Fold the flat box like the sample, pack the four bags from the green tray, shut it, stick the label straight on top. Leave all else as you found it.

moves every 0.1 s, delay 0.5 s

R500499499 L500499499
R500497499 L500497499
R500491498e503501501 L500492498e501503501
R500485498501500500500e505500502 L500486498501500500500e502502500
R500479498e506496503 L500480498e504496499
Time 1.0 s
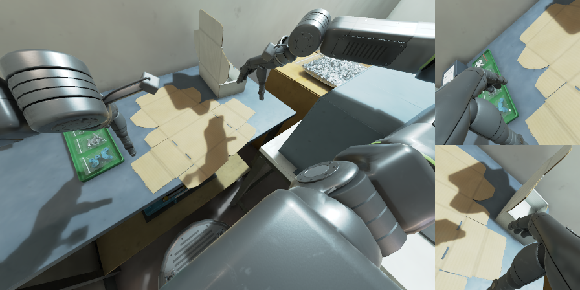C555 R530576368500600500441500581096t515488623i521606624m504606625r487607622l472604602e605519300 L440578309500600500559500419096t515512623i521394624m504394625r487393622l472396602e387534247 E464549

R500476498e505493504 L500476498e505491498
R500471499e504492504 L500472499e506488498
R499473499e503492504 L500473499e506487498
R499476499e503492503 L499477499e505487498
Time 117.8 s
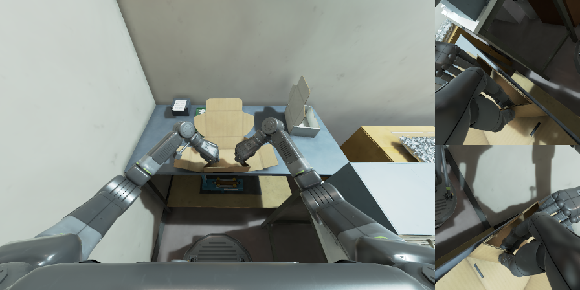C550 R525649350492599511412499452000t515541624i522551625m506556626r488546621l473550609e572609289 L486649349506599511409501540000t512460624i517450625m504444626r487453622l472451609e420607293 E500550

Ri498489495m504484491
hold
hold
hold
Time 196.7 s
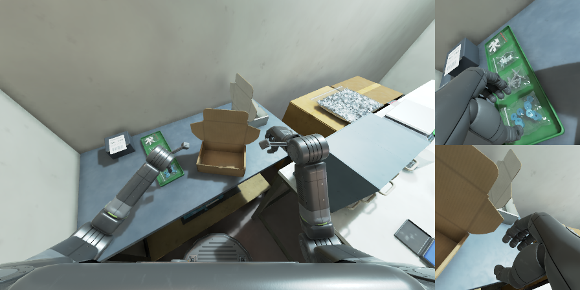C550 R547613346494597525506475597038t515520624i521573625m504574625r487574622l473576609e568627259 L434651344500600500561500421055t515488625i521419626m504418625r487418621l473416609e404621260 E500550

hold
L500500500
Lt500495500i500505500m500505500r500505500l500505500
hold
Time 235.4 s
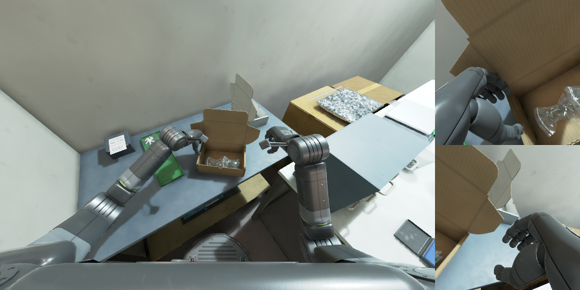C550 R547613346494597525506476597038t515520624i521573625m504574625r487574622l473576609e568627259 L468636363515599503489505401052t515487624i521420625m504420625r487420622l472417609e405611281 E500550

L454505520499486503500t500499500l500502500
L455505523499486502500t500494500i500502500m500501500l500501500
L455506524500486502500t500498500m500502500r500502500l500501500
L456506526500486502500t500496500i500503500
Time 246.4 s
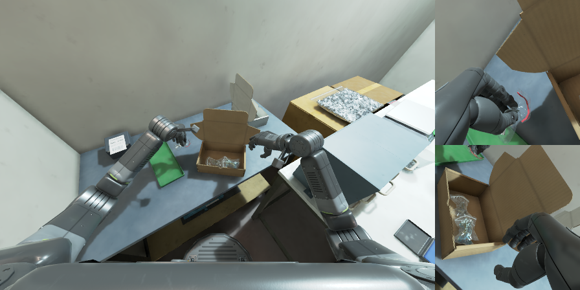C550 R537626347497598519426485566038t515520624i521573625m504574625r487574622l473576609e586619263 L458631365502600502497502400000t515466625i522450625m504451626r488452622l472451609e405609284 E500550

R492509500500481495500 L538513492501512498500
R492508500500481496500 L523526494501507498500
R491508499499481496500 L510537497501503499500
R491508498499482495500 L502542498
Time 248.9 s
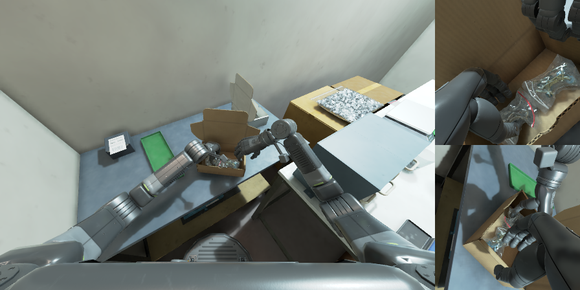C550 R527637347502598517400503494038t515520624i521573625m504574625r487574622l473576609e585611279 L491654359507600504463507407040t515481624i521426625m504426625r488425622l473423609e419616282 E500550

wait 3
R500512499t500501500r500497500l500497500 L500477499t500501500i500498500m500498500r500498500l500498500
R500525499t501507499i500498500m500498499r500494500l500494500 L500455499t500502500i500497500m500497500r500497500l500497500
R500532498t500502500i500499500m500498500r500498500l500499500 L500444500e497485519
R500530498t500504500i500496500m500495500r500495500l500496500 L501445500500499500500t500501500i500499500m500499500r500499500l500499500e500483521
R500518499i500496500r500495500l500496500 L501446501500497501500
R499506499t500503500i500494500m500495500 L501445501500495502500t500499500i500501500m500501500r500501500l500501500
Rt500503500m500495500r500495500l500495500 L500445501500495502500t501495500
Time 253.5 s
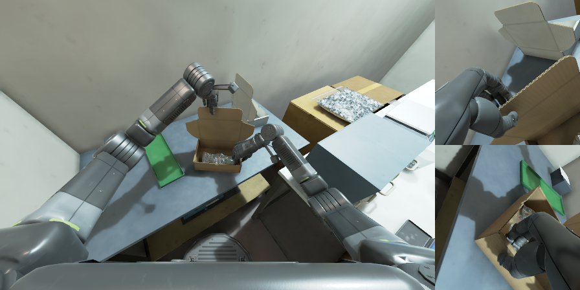C550 R523651353500598518402503482004t517539623i521560624m504555625r487552621l472556610e578611283 L489597383500600505481505402017t516467623i521436625m504434625r488435622l472433609e426580312 E500550

Lt500496500i500506500m500505500r500505500l500505500
Lt500496500i500506500m500505500r500505500l500505500
Rt499522490m501489494 Lt500496500i500506500m500505500r500504500l500504500
Lt500499500i500503499m500503500r500503500l501503500
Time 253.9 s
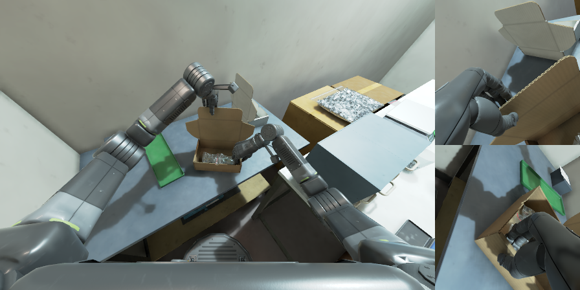C550 R523651353500598518402503482004t517539623i521560624m504555625r487552621l472556610e578611283 L489597383500600505481505402011t515466624i521440626m504439625r488441622l472439609e426580312 E500550

Lt501488496i499508497m500502499r500504500l501504500
Lt502477490i499512494m500503497
L499500499501500500500t503470485i499514493m500505496
L499499496508500499500t503472486r501504498l500501500
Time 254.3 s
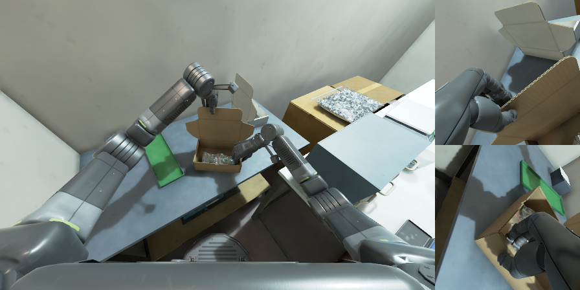C550 R523650353500598518402503482004t517539623i521560624m504555625r487552621l472556610e578611283 L489597383500600505481505402002t515462625i521446626m504445625r488447622l472445609e426580312 E500550

L499499493516500498500t503473487i498518492m501506497r501506497l500502500
L498499490519500498500m501506498l500501499
L498499489520500498500l501502499
L499500490520500498500
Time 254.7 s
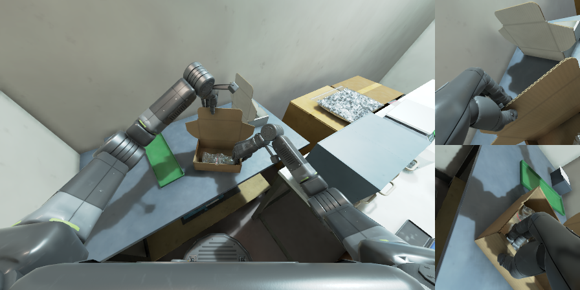C550 R523651353500598518402503482004t517539623i521560624m505555625r488552621l472556610e578611283 L489597383500600505481505402000t515461624i521448626m504448624r487450622l473449609e426580312 E500550

L499501491520500498500
L499502491520500498500e486518484
L499502490520500498500e487518483
L499503490521499498500e490520481
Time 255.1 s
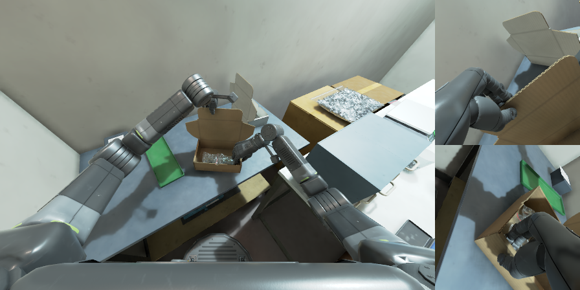C550 R523651353500598518402503482004t517539623i521559624m505555625r488552621l472556610e578611283 L489597381502597526481526405000t516460624i522448626m504448624r487450622l472449609e419588307 E500550

Rt498522491 L499504490521499498500
L499506489521499498500t502472487l503504499
L498508489521499498500
L498511489520499498500
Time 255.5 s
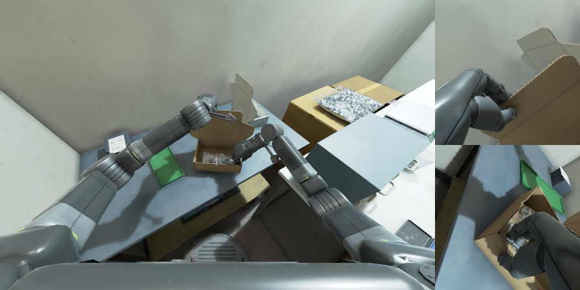C550 R523651353500598518402503482004t517539623i521559624m505555625r488552621l472556610e578611283 L489598379505585552482552417000t516460624i522448626m504448624r487450622l472448610e413596300 E500550

L498515489520499498500
L498523489520499498500e500521475
L498530489519499498500t501479492i498513495m500504498r501505498l501502499e502519478
L498529492513500498500t500493498i499505498m500502499r500502499l501500500
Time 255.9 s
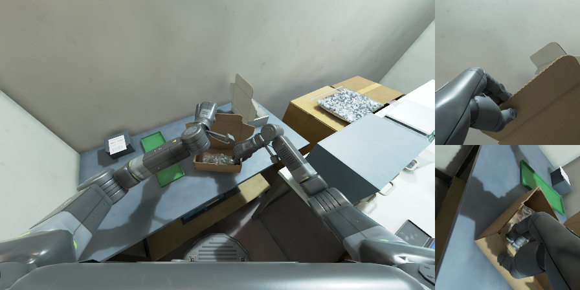C550 R523651353500598518402503482004t517538624i521559624m505555625r488552621l472556610e578611283 L489599375507567574484574435000t516460624i522448626m504448624r487450622l473448610e410605291 E500550

L497523495506500499500t500501500i500501500m501500500r500499500l499497501
L496514498t500502500i500500499m500499500r500498500l499496501
Rt498522490m500488493r500499500 L496509498t500500499i500502499m500501500r500499500l499499500
L495506499498499500500i500502499m500501500l500499500
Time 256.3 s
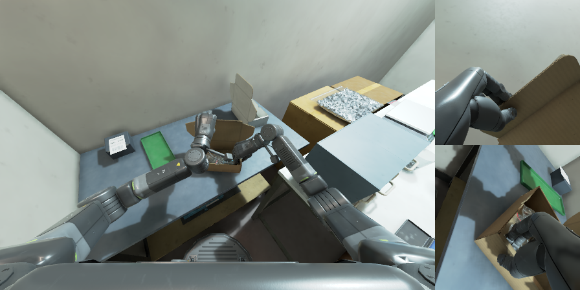C550 R523651353500598518402503482004t516538624i521559624m505555625r488552621l472556610e578612284 L488604371508543590486590459000t516459624i522447626m504448625r487450622l473450610e410613282 E500550

L495506498t500502499i500500499m500498499r500498500l500497500
L494506498t499508500i500490500m500492500r500490500l499489500
L494507498498499500500t499504500i499497498m500496499r500491499l501494500
L495510499497499500500t499507500i499494497m500492499r500487499l501494499
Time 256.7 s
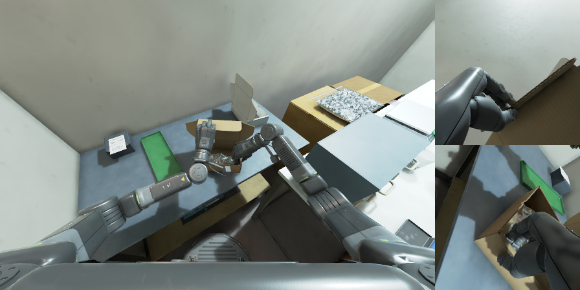C550 R523650353500598518402503482004t517538624i521559624m505555625r488552621l472556610e578611284 L488610369509534594486594468002t516462625i522444627m505446625r487448622l473448610e410615279 E500550

Rr501500500 L496513500496499500500t500503500i498498497r501493499l500495499
L496517502495499501500t500508500i498493497m499491499r501492500l500494499
L497519503494499501500t500505501r500497500l499492500
L497520505494499501500t500509500i499492499m499491499r500493500l500489500
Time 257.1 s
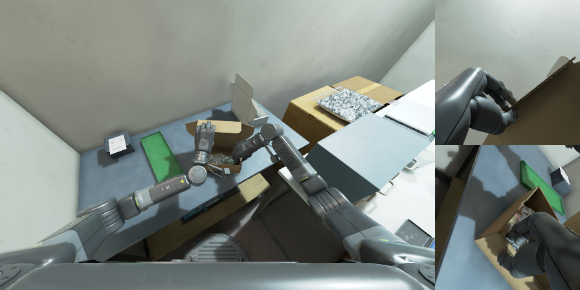C550 R523650353500598518402503482004t517538624i521559624m505555625r487552621l472556610e578611284 L487612368509535593486593466014t515467624i522437627m504440625r487442622l472441610e409616277 E500550

Rt498516493i500492497m500491495r500499500 L497518506492499501500t500506500i500495500l500490500
Rt499506498i500497499m500497498 L497508501487499501500t500507500i500495501m500496500r500493500l500492500
Rt500499500i500501500m500501500r500501500 L497495493482499501500t500506500i501496501m501498500r500494500l500494500e492493504
Rt500499500i500501500m500501500r500502500l500502500 L497485489479499501500l500495500e490489509
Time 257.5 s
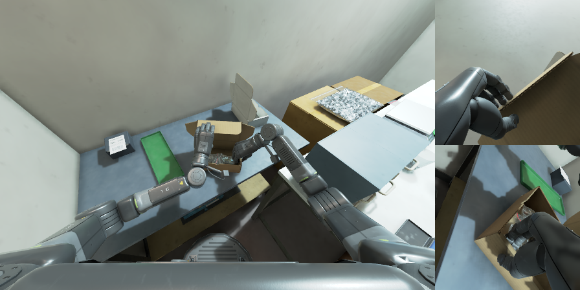C550 R523650353500598518402503482004t517538624i521559624m505555625r488552621l472556610e578611284 L486617367509539592486592462030t515473624i520428624m504428625r488432621l473434609e409616276 E500550

Rt500499500i500502500m500502500r500503500l500503500 L497481490479500502500t500505500i501497501m501500500r500495500l500495500e493486515
Rt499498500i500502500m500502500r500503500l500504500 L499479492480500502500r500497500e496485519
Rt499493500i500506500m500507500r500508500l500507500 L499477495480500502500t500504501m500501501r500497500l500497500
Rt498486500i500512500m500513500r500513500l498514500 L500475499480500502500t500502500r500498500
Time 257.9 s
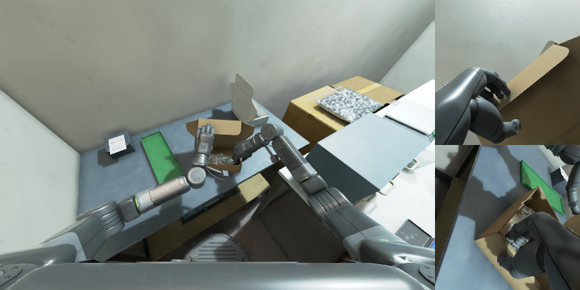C550 R523650353500598518402503482005t517537624i522560625m505556625r488552621l472556610e578611284 L486621367508551586485586450048t515481624i520419624m503417624r488424621l473423609e408616276 E500550

Rt499489500i500510500m499511500l500512500 L500473502480500502500t500503500i500500501r500497500l500497500
Rt499493500i500505500m499507500r499510500l501509499 L500472503480500502500l500498500
Ri500499500 L501473503481500501500i500501500
L501482501488500501500
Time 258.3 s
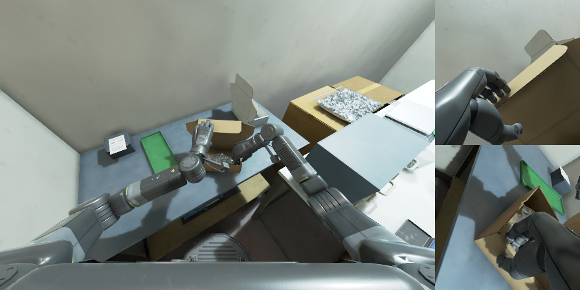C550 R523651353500598518402503482010t517535624i521563625m505558625r488555621l472559610e578611284 L485615363506574568484567428056t515487624i521415625m504415625r488419621l473417609e406610284 E500550

L501492499495500500500i500501500
hold
hold
hold
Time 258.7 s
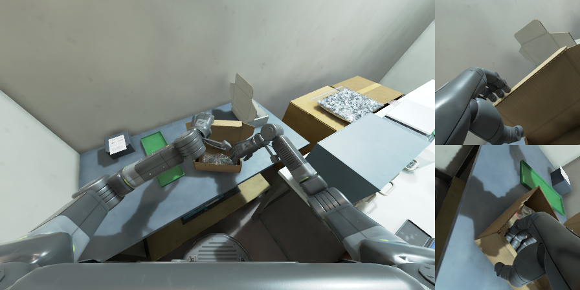C550 R523651353500598518402503482033t515523624i522573625m505571625r488569621l472573609e578611283 L485605363503590544482544412059t515490624i521415626m504416625r488416621l472414609e410601295 E500550

hold
R500496499t500499500i500501500m500502500r500502500l500501500 L496499501t500501500i500499500m500499500r500499500l500499500
R500478499500504500500t500497500i500503500m500503500r500503500l500502500 L481496508500499499500e485494498
R501459499500508501500m500503500r500504500l500503500 L463494516500497499500t500502500i500498500m500498500r500498500l500498500e474490495
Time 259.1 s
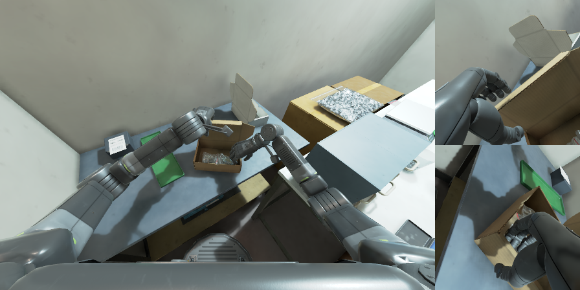C550 R523651353500598518402503482033t515523624i521571625m504571625r487571621l473574609e578611283 L485602363503593537482537409059t515490624i521416626m504416625r488416621l472414609e412599297 E500550

R504459501501512503500t500497500i500503500m500503500 L452492521500495499500
R506471502502514505500t500497500i500503500m500503500r500503500l500503500e506503492 L452492521500495498500t500503500i500498500m500498500r500497500
R509482503502516507500 L454494520501496498500r500498500l500499500
R511486503503517508500t500497500i499503500m500502500r500502500l500503500 L457497519503498498500m500498500
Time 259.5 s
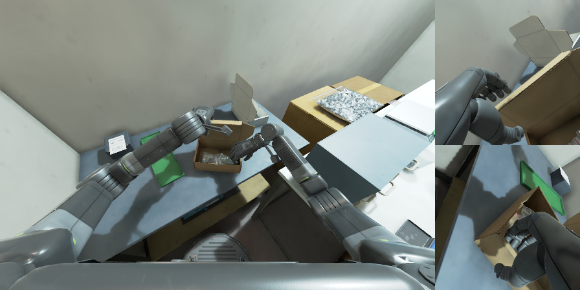C550 R523647353500598518401503484036t515522624i521572625m504573625r487573621l473575609e579611283 L482601364504593537482537409060t515491624i521416626m504416625r488415621l472413609e409598297 E500550

R512488503503518509500 L463503516506501498500m500499500
R511488503504518509500t500497500i500502500m500502500r500503500l500503500 L469510514508504498500
R510488504504517508500 L477517513511507498500
R510487504503517508500t500497500i500502500m500503500r500503500l500502500 L484521515513509497500
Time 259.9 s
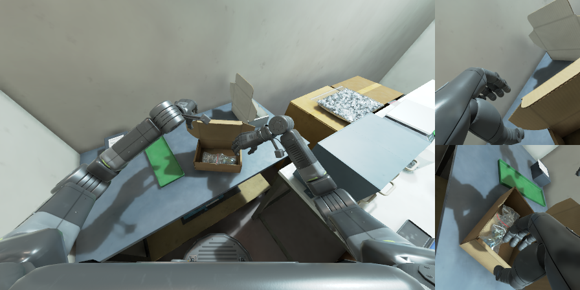C550 R526634354497598520400496503043t515518624i522576625m504576625r487577621l473578609e582611281 L463599374503593537489537408065t515493624i521414626m504414625r487413621l472411609e398594293 E500550

R511488504503518509500 L493523521513512497500
R511488503503518509500t500498500i500503500m500503500r500502500l500502500 L501522528513513497500
R511488503504518509500 L508520534512514497500
R511488504504517508500t500498500i500503500m500502500r500502500l500502500 L512518536510514497500
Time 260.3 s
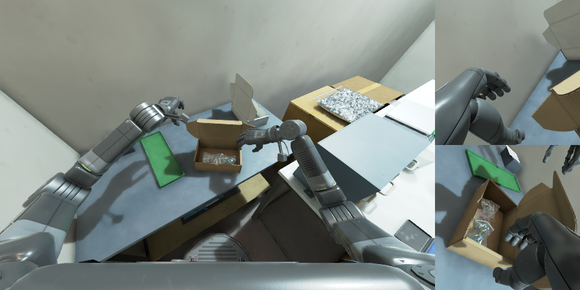C550 R530629356491596527405483528048t515515624i521578625m504578625r487579621l473581609e585615273 L450602381508588547486547413066t515494624i521413626m504413625r487413621l472410609e388595284 E500550

R511488504503517508500l500502500 L508509524506509498500
R510488503503517508500t500497500m500502500r500502500e487511486 L504502509503504499500
R509488502503518509500i500502500r500502500l500502500 L502498499501501499500
R509488502504518509500t500498500m500502500r500502500
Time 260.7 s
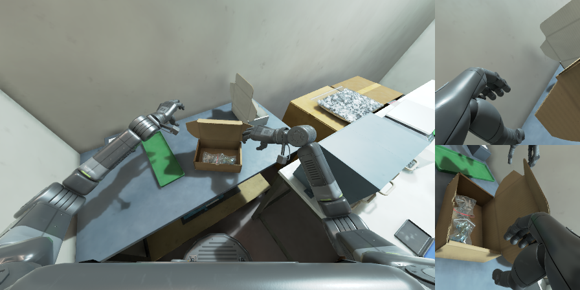C550 R534625358487594532417472547053t515513624i521581625m504581625r487581621l473583609e585618268 L450611391519579558475561425066t515494624i521413626m504413625r487413621l472410609e388597281 E500550

R510488503504518508500t500498500i500502500m500502500r500502500
R510488504503517508500l500501500
R510488505503517508500t501497500i500502500m500502500r500502500l501499501
R509489506504517508500l500502500
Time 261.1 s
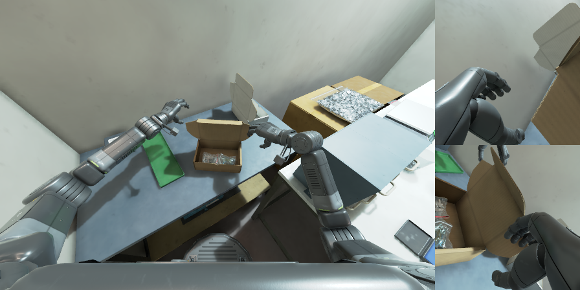C550 R538620360485590541438459567058t515510624i521583625m504583625r487584621l473586609e580623260 L452615399528574561469567432066t515494624i521413626m504413625r487413621l472410609e390594287 E500550

R507491512504514507500i500502500m500502500r500502500l500500501e482505501
R505494521505510506500l500502500e493500509 L500498499
R503498535506506505500l500501500e497496518
R500503544507502504500e496493525
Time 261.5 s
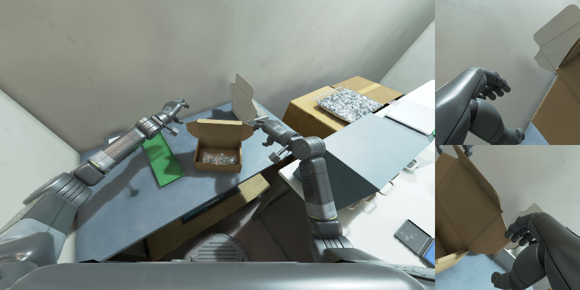C550 R542615363485586549462449577062t515508624i521585625m504585625r487586621l473587609e572627257 L452615399528574561469567432066t515494624i521413626m504413625r487413621l472410609e391594287 E500550

R498505551508499502500l500501500e497489530
R498505549508498501500
R499502532506499501500
hold
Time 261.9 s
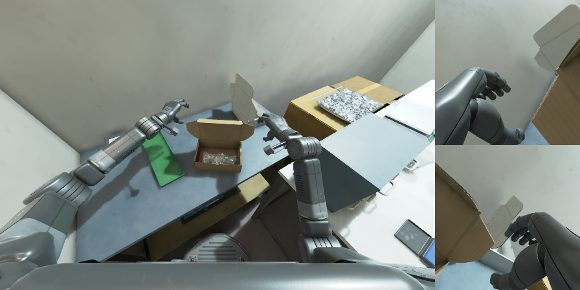C550 R545613372486581557480441578065t515507624i521587625m504587625r487587621l473589609e567627260 L452615399528574561469567432066t515494624i521413626m504413625r487413621l472410609e391594287 E500550

hold
hold
hold
hold
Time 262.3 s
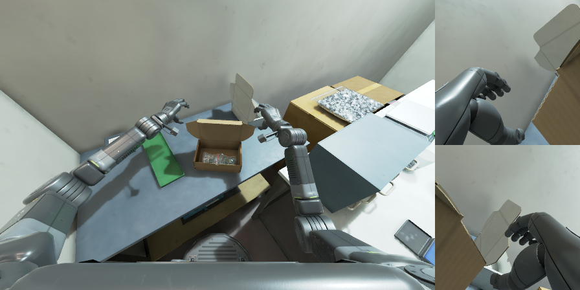C550 R544615391483575564480433572065t515507624i521587625m504587625r487587621l473589609e567623271 L452615399528574561469567432066t515494624i521413626m504413625r487413621l472410609e391594286 E500550

R500499500 Le505507498
Le510515496
Le513519495
Le514519495
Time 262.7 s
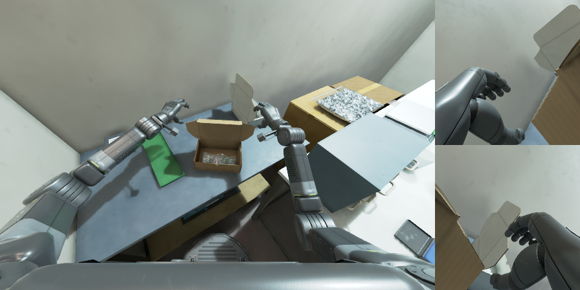C550 R544615391483574565480433571065t515507624i521587625m504587625r487587621l473589609e567623271 L452615399528574561469567432066t515494624i521413626m504413625r487413621l472410609e390594287 E500550

Le517519495
Le521521494
Le524521494
Le528522495
